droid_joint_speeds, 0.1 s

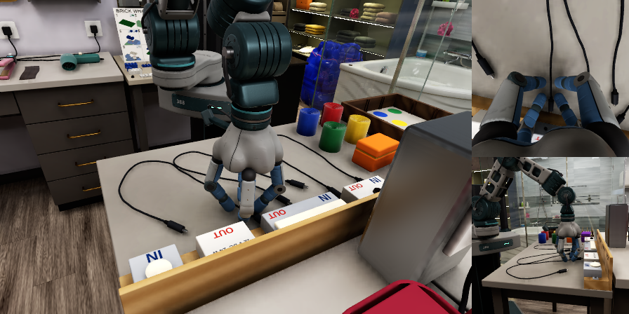R joints 2 -45 31 103 0 46 -63, 521 261 20, 0 0 -100, -27 96 0, 29, tips 0 -24 157, 24 0 157, 0 24 157, -25 0 158. Torso joints 576. Base. Camera 908 334 360, -83 -20 -53, -26 96 5

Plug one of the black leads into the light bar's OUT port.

[-0.01, 0.01, 0.03, -0.03, 0.00, 0.00, 0.00, 0.82, 0.000, 0.000, 0.000, 0.000, 0.000, 0.000, 0.000, 0.000, 0.000, 0.000, 0.000, 0.000, 0.000, 0.000, 0.000, 0.00]
